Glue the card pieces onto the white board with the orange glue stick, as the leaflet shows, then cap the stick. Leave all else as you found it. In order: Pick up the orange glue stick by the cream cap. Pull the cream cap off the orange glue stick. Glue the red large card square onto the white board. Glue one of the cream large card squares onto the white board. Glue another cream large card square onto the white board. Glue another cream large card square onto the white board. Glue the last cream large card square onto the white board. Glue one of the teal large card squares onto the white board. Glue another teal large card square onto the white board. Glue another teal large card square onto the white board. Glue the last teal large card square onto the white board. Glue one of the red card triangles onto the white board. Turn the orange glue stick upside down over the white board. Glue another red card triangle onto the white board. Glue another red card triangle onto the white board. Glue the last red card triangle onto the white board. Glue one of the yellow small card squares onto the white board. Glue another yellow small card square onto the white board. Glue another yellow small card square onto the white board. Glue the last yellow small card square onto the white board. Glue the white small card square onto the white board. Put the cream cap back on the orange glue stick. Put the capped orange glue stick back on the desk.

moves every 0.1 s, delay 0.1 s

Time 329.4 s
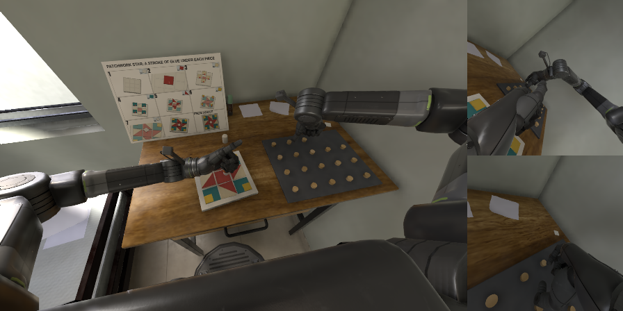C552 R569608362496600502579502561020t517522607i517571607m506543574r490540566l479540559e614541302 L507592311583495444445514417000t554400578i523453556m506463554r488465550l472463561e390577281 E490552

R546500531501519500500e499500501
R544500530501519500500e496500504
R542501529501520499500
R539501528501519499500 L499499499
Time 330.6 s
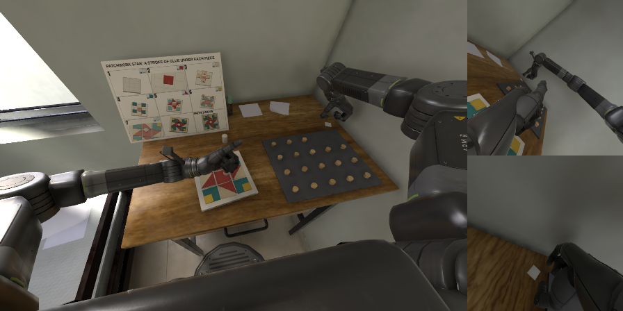C552 R609613391498600505600502493020t517522607i517571607m506543574r490540566l479540559e601546313 L507592310583495444445513417000t554400578i523453556m506463554r488465550l472463561e389577281 E490552

hold
R499498499
hold
hold
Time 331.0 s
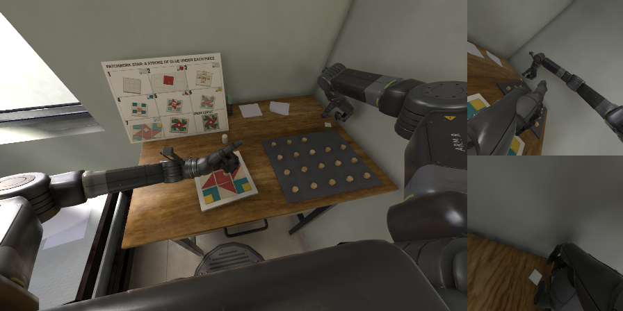C552 R611613392499600506600502491020t517522607i517571607m506543574r490540566l479540559e599547314 L507592310583495444445513417000t554400578i523453556m506463554r488465550l472463561e390577281 E490552

hold
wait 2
R497498498 L498499498
R497497498 L497499498
hold
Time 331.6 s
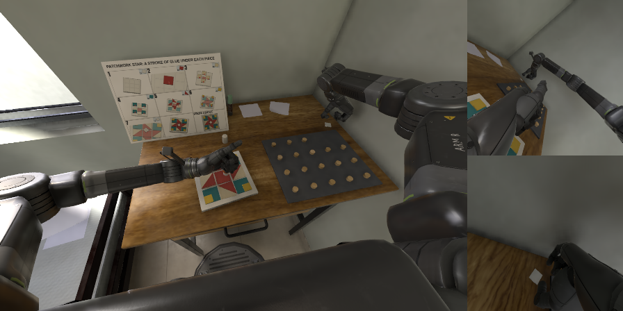C552 R610613392499600506600502491020t517522607i517571607m506543574r490540566l479540559e599547314 L506592310583495444445513417000t554400578i523453556m506463554r488465550l472463561e389577281 E490552

hold
hold
R499511498499501499500
R499522498499501498500
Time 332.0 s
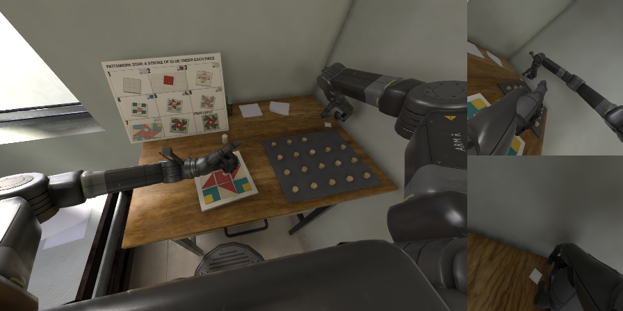C552 R610615392499600506600502491020t517522607i517571607m506543574r490540566l479540559e598547315 L506592310583495444445513417000t554400578i523453556m506463554r488465550l472463561e389577281 E490552

R498524499499501498500
R499517500
R499510499
R500505498
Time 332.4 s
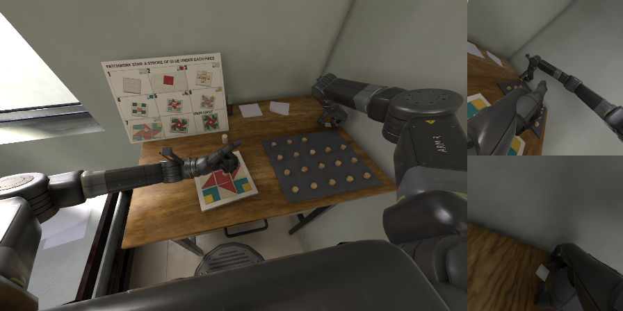C552 R610622392501600505599500490020t517522607i517571607m506543574r490540566l479540559e596551316 L506592310583495444445513417000t554400578i523453556m506463554r488465550l472463561e389577280 E490552

hold
Rt500503500i500498501
R499499499t500505500i500496501 L499504499
Ri500495500 L499508499499500500500
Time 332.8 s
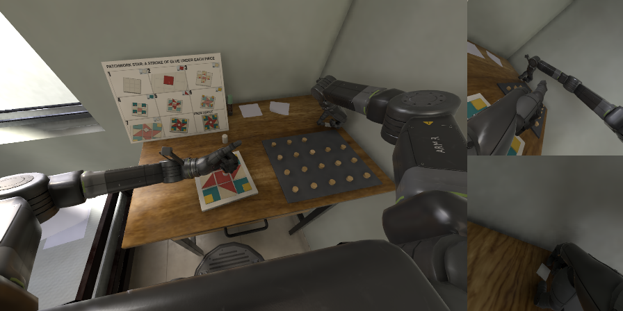C552 R610623392501600505599500490017t517524607i517570608m506543574r490540566l479540559e596552316 L506593310583495444445514417000t554400578i523453556m506463554r488465550l472463561e389577281 E490552

Ri500495500 L499509499
Rt500502500i500495500 L498505499
Ri500495500 L496502498
Rt500502500i500498500 L493500497
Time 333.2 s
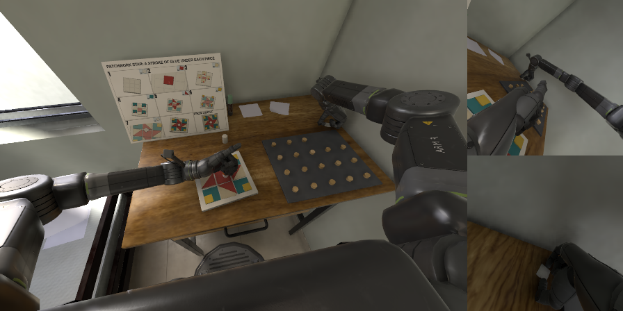C552 R610623392501600505599500490012t517527606i517565608m506543574r490540566l479540559e596552316 L506595310583494444445513417000t554400578i523453556m506463554r488465550l472463561e390579280 E490552

R499496499t500500499 L491500496
R499491499t500502498i500497498m500500497r500500497l500500498 L490500496
R499484499 L491500497
R500481498t501504499i501495498m500500497r500500497l501500497 L491500497
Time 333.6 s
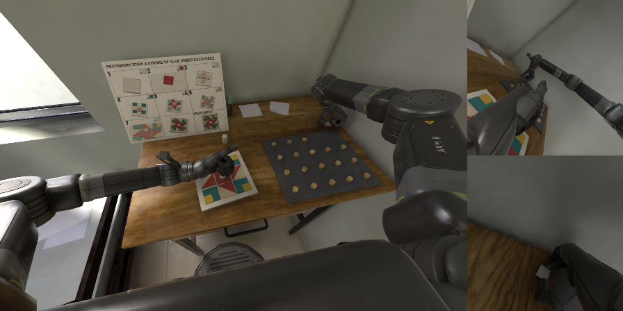C552 R610621392501600505599500490012t517527606i518564608m506543572r490540564l478540558e596551316 L503595309583494444445513417000t554400578i523453556m506463554r488465550l472463561e387578278 E490552

R499486498m500500497r500500497 L494500497
Rm500500497r500500497l501501498
Rm500500497r500500497l500500498
hold
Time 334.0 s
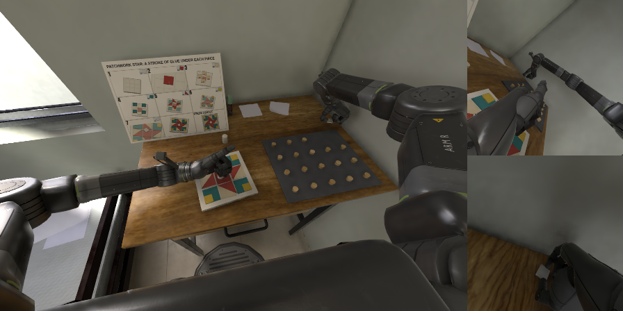C552 R610617392501600505599500490011t518528607i518564608m506543569r490540561l479540556e597550316 L501595309583495444445513417000t554400578i523453556m506463554r488465550l472463561e387577278 E490552

Rm500500497r500501498l500500498
R494495496500498500500 L498497499
R486489491500494500500 L497491499
R476485484500489500500t500503498m500501499r499501499l500501499e517485488 L490485498499500502500
R467486479500485500500e519484485 L480483496497500507500
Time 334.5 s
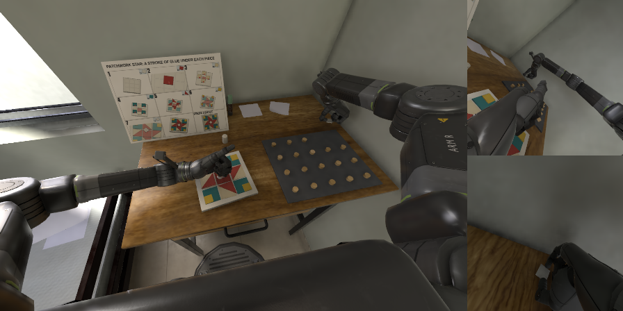C552 R607615390500600505600500495011t518528607i518564608m506543565r490541559l479540553e601546313 L501593308583494444445512417000t554400578i523453556m506463554r488465550l472463561e385575277 E490552

R460489474500482500500e517488487 L467485495496501511500
R454491471499482500500e514492488 L454490495495501513500
R451493470499482500500e509494492 L446495495495501513500
R449494470499483500500e505494495 L443499495495500513500
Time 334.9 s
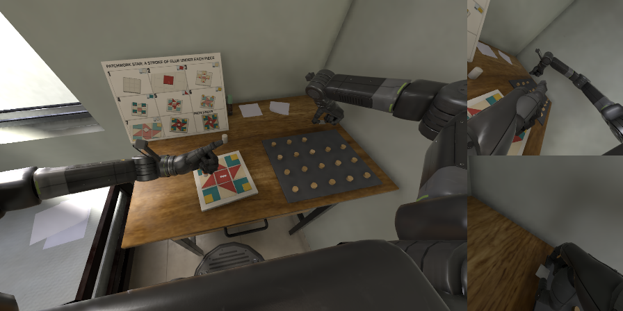C552 R593612381500600505599499516012t518528607i518564608m506544565r490542558l478541553e606543309 L489589307583502444444501417000t554400578i523453556m506463554r488465550l472463561e377562273 E490552

R450495470499484500500e500493499 L443501494495501512500
R450496469499485500500 L444500494495501512500
R450497469499485500500 L448500494496501511500
R450497469500486501500 L455499495497501508500
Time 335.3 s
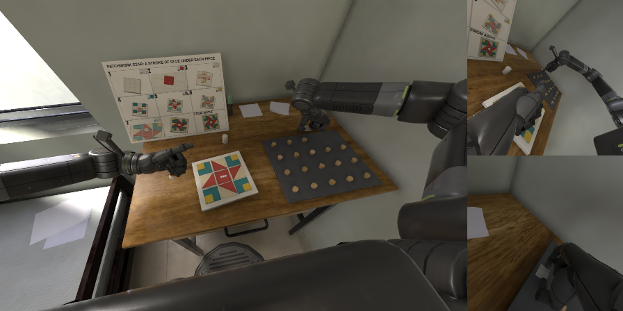C552 R570610368500600504591499541012t518528607i518564608m506544565r490542558l478541553e607540309 L464590305582513444446484418000t554400578i523453556m506463554r488465550l472463561e368546256 E490552

R451498470500486501500e487497510 L468500496499502505500
R450499470499486501500e482495513 L484500498
R451499470499487500500e479494515
R452500469499487500500 L500499500500500500500
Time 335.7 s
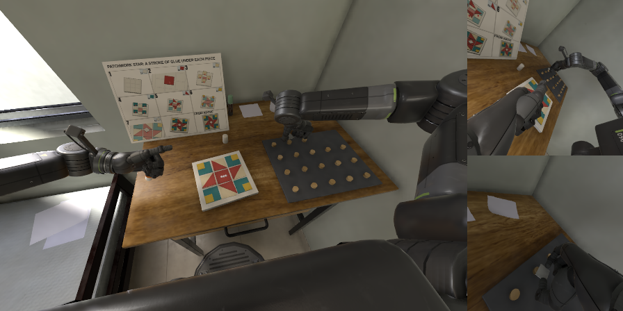C552 R550609356498600504582499558012t518528607i518564608m506544565r490542558l478541553e600539314 L453590304580517442446479419000t554400578i523453556m506463554r488465550l472463561e367544252 E490552

R451499469500486501500
R451500469499486501500
R451501469499485501500e465499517
R451502469500484500500e459498517
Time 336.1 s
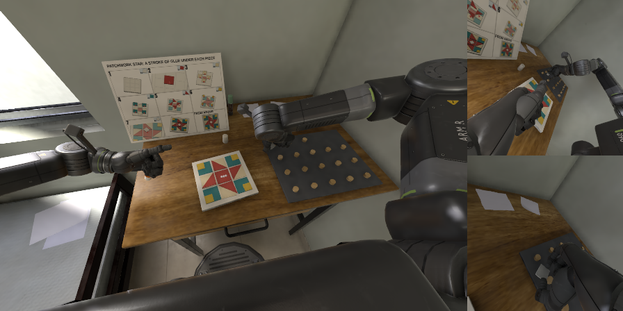C552 R530609344497600503569500572012t518528607i518564608m506544565r490542558l478541553e587539321 L453590304580517443446479418000t554400578i523453556m506463554r488465550l472463561e367544252 E490552

R451502469500484500500e457499516
R451502469500483501500e455502513
R454503471500482501500e458503510
R458505473500481501500e463504508
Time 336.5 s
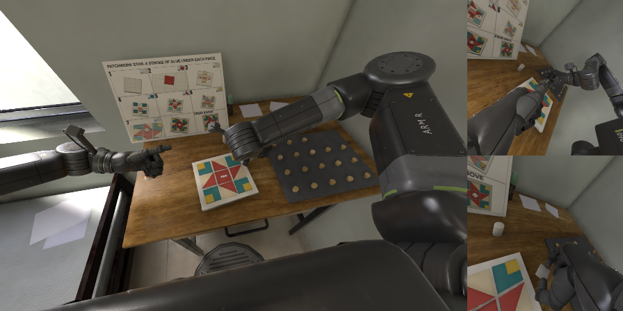C552 R513611333497600502553500585012t518528607i518564608m506544565r490542558l478541553e574539325 L453590304580517443446479419000t554400578i523453556m506463554r488465550l472463561e367544252 E490552

R464506476500482501500e466505505
R471509481500485501500e471506503 L502499499
R481509487500490501500
R491504493
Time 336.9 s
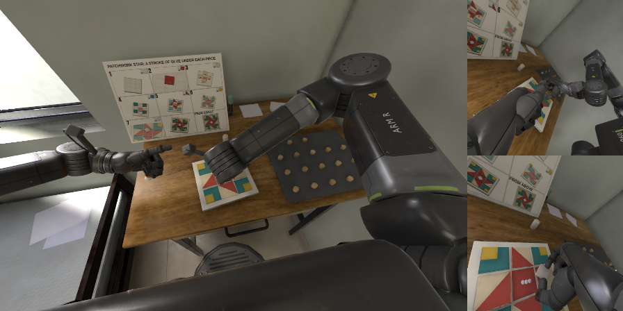C552 R498614323496600502531500595012t518528607i518564608m506544565r490542558l478541553e560541328 L453590304580517443446479419000t554400578i523453556m506463554r488465550l472463561e367544252 E490552

hold
hold
hold
hold
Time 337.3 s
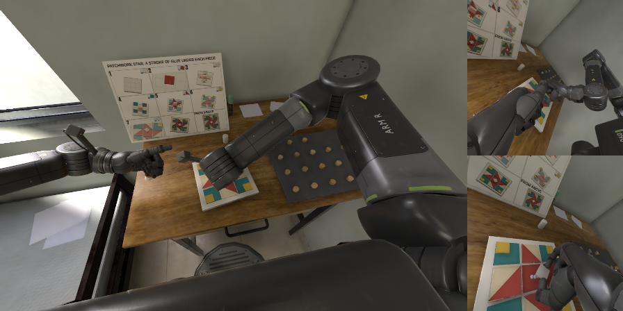C552 R495615322495600502527500596012t518528607i518564608m506544565r490542558l478541553e558541328 L454590304580517443446479419000t554400578i523453556m506463554r488465550l472463561e367544252 E490552

hold
R502500500 L503499499
R503500500
hold
hold
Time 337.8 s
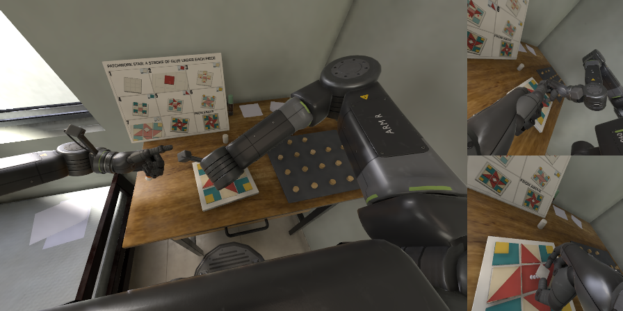C552 R495615322495600501528500596012t518528607i518564608m506544565r490542558l478541553e558542328 L454590304580517443446479419000t554400578i523453556m506463554r488465550l472463561e367544252 E490552

L501499500
hold
R498501498500501501500
R493506495500504503500
R491509494501505503500
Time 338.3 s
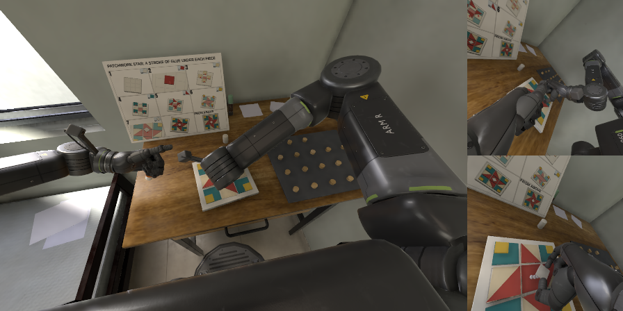C552 R495615322495600501528500596012t518528607i518564608m506544565r490542558l478541553e558542328 L454590305580517443446479418000t554400578i523453556m506463554r488465550l472463561e367544252 E490552

R494509496
R499506498
hold
Rt499502499i500497499
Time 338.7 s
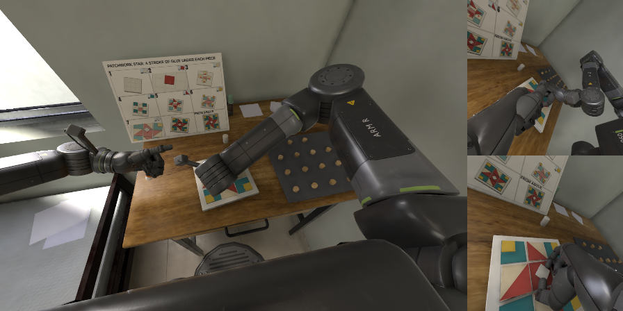C552 R492619321493600503532500595012t518528607i518564608m506544565r490542558l478541553e554546328 L454590305580517443446479418000t554400578i523453556m506463554r488465550l472463561e367544252 E490552

Rt500501500i500499500
Rt500499500i500501500
Rt500498500i500502500
Rt500497500i500503500 L501499499
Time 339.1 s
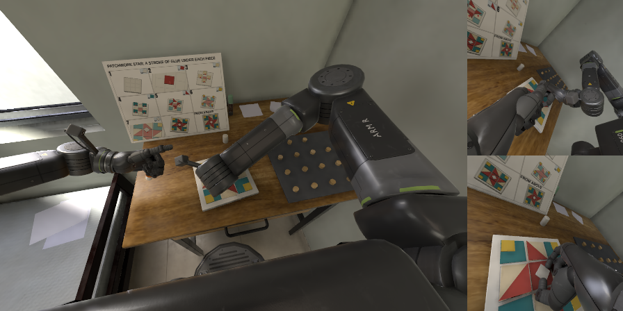C552 R492619321493600503532500595012t517527607i518565608m506544565r490542558l478541553e554546328 L454590305580517443446479419000t554400578i523453556m506463554r488465550l472463561e367544252 E490552

Rt499496500i499505500m500499504r500500502l500499502
Rm500500506r500500504l500499504
Rm500500506
Rm500500505r500500504l500500503
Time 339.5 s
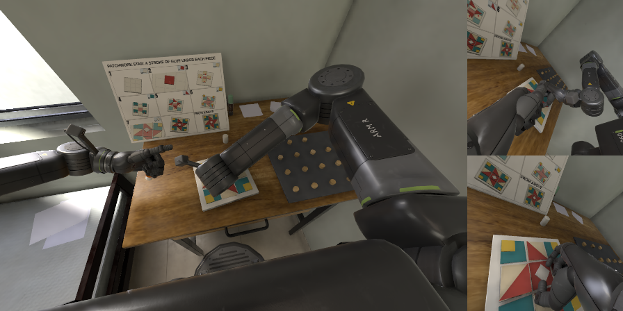C552 R492619321493600503532500595018t516523607i517570608m506544569r490541561l478540555e554546328 L454590305580517443446479419000t554400578i523453556m506463554r488465550l472463561e367544252 E490552

Rm500500504r500500502
Rr500500502l500500502
R501498499r500500502
R500497499t501506500i501494500r500499503l501499502
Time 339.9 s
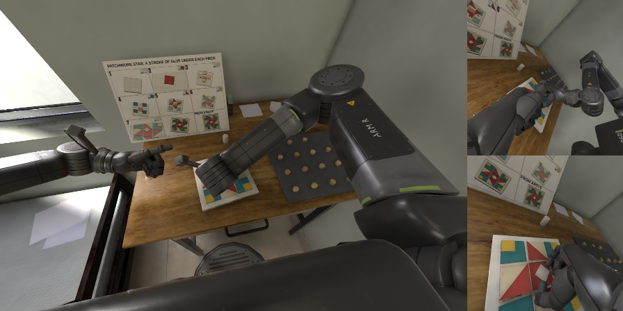C552 R492619321493600503532500595019t516523607i517570608m506544574r490541564l478540558e554546328 L454590305580517443446479419000t554400578i523453556m506463554r488465550l472463561e367544252 E490552

R497497499t501511500i501489500
R496498499t501512500i502488500
Ri501494499
R500500499t500505499i500496499
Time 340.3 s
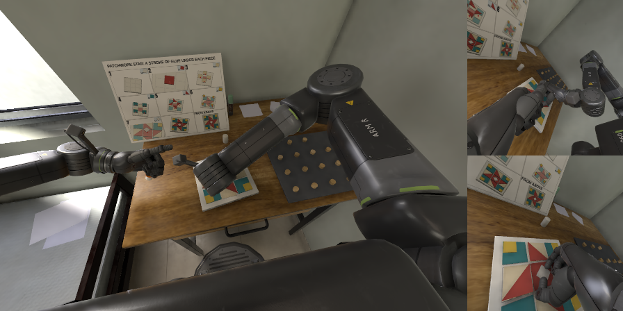C552 R491618320493600503532500595005t517532607i518561608m506544574r490540566l479539560e553546328 L454590305580517443446479419000t554400578i523453556m506463554r488465550l472463561e367544252 E490552

R501503499t500494499i500498499r500500499l500500499
R501505499t500494499i500499500r500500499l501500500
Rt500499500r501500500
hold
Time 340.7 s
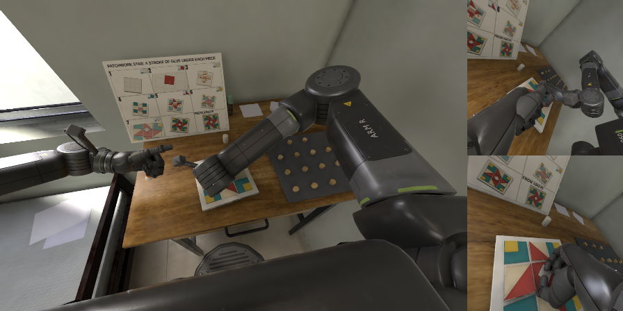C552 R491620321492600503532500595004t517531606i519557607m506544574r490540566l479539559e552546328 L454590305580517443446479418000t554400578i523453556m506463554r488465550l472463561e367544252 E490552

R501501499
Rr499500500
R502501500t500501499i500498499m500500499r499500499l500500499
R502494500t501502499i501496499m500500497r499500497l500500497
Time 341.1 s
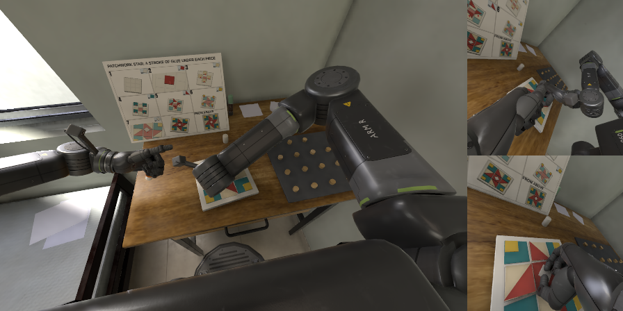C552 R491619321492600503532500595001t517535606i519557607m506544574r490540566l479539560e552546328 L454590305580517443446479418000t554400578i523453556m506463554r488465550l472463561e367544253 E490552

R502485499r500500497
R501476499t500502499m500500497r500500497e502484499
R501475499t499501501i499503501m500500502r500500502l500500502e503483499
R501483499r500500502l500500502e504488500
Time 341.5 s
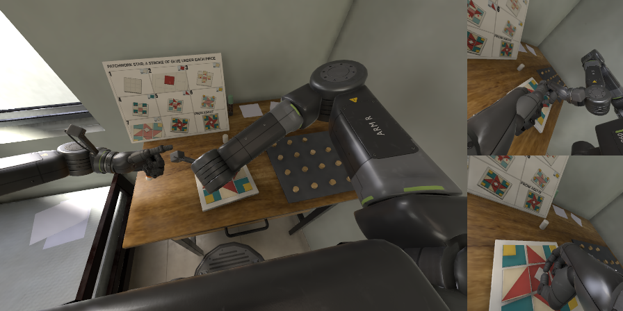C552 R491613321492600503532500595000t518537605i519554606m507544571r490540563l479539557e554542328 L454590304580517443446479419000t554400578i523453556m506463554r488465550l472463561e367544253 E490552

R502493499
Rt500500501m500500502r500500501l500500501
Rr500500501
hold
Rt500499501i500501502
Rt501494507i498510511m499499508
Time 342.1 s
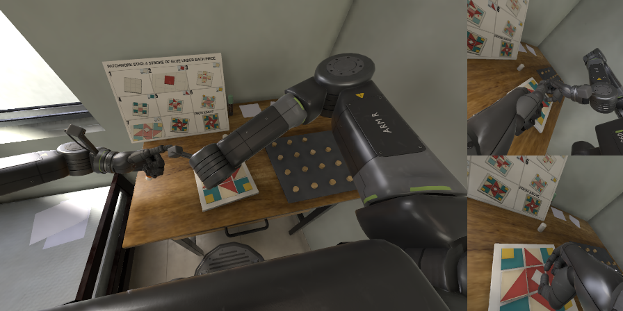C552 R491611321493600503532500595000t517537607i518557607m507544574r490540566l479539559e554541328 L454590305580517443446479419000t554400578i523453556m506463554r488465550l472463561e367544252 E490552

Rt500479516i500526518m498511531
R501499499t500461517i503540515m498536547
Rt498460509i504534506m498555540
Rt499472501i506522499m501547520
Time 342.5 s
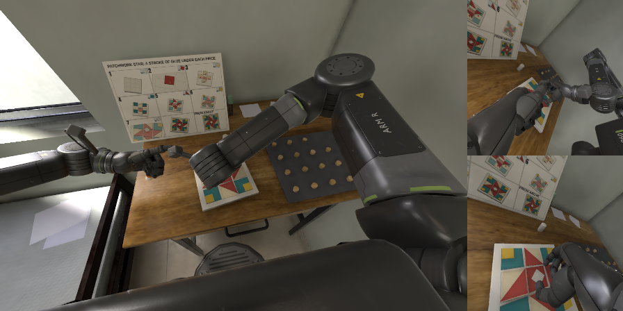C552 R491611321493600503532500595053t517509625i519591627m504562615r490540566l479539559e554541328 L454590305580517443446479419000t554400578i523453556m506463554r488465550l472463561e367544252 E490552

Rt498487498m502526504
Ri503504499m502513500
Rt499498499m501509500
Rt500499500i500501500
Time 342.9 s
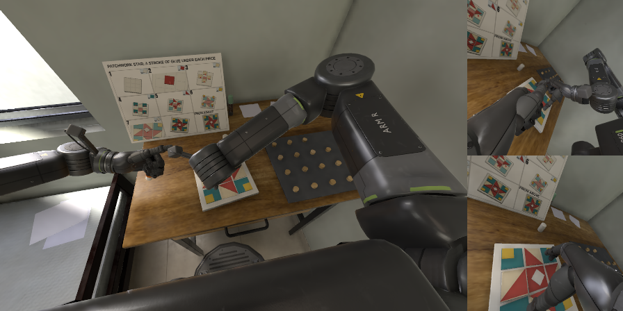C552 R491611321493600503532500595096t515489623i524605625m506600625r490540566l479539559e554541328 L454590305580517443446479418000t554400578i523453556m506463554r488465550l472463561e367544252 E490552

hold
R501493504499502500500t500509501i500494501m500493500
R501481512499506500500t500516501i500488501m500488500
R501474526499510499500t500516501i500486501m500488500
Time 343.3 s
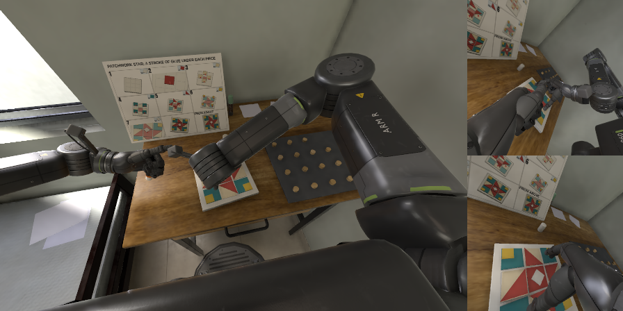C552 R491609322493600502534501594095t515493624i524602625m506602625r490540566l479539559e555539328 L454590305580517443446479418000t554400578i523453556m506463554r488465550l472463561e367544252 E490552

R501476540499514498500t500513500i500489500m500488500e501477496
R501482551498516498500t500512500i500489500m500488500e498478496
R500488556499517498500t500513500i500489500m500488500e493486497
R500495558499516498500t500507500i500489500m500488500e490500500
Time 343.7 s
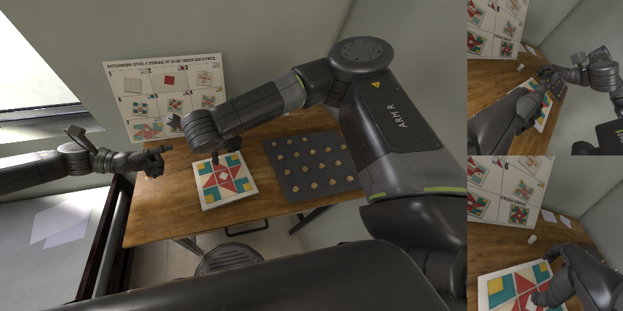C552 R491601339496600501551502586061t515510624i524586626m506587625r490540566l479539559e555532326 L454590305580517443446479418000t554400578i523453556m506463554r488465550l472463561e367544253 E490552

R501500558499517498500t500504500i500496500m500495500e484507501
R501506551500516498500t500502500i500496500m500495500e479512502
R501513539500515498500t500503500m500499500e479514501
R501513525501510498500t499500500m500498500
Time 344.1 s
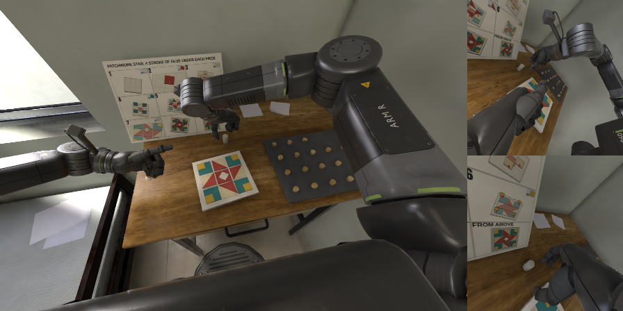C552 R491602360499600499570501572047t515516624i524578626m506578625r490540566l479539559e548536327 L454590304580517443446479419000t554400578i523453556m506463554r488465550l472463561e367544252 E490552

R501508512501506499500t500501500i500498500m500498500
Ri500499500m500499500
hold
hold
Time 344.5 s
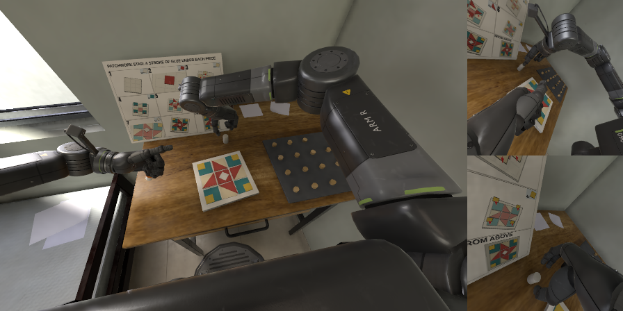C552 R491605365500600500575500566044t515517624i524576626m506576625r490540566l479539559e545538327 L454590304580517443446479419000t554400578i523453556m506463554r488465550l472463561e367544252 E490552

hold
R503507499
R504515498
R504519498
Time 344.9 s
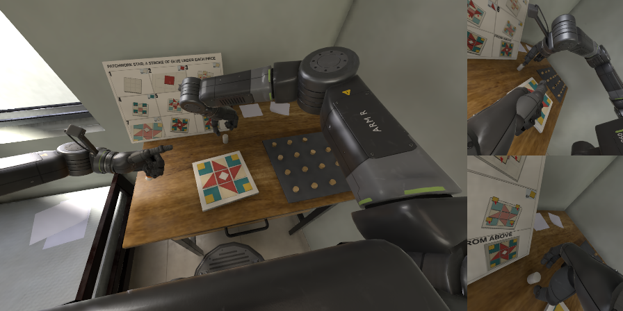C552 R491606366500600500575500566044t515518624i524576626m506576625r490540566l479539559e545538327 L454590304580517443446479418000t554400578i523453556m506463554r488465550l472463561e367544252 E490552

R502518498
R501518499
R500516498
R501510499
